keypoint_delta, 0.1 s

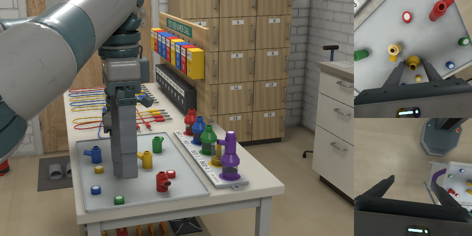R -92 289 693, 0 100 0, -23 0 97, 128. L -159 515 1148, 0 100 0, -21 0 -98, 64. Base. Camera 540, 0 31 95, 100 1 0

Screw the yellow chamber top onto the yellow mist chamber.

R500500500500500500500500500 L499504501511499538494500460 B500500500
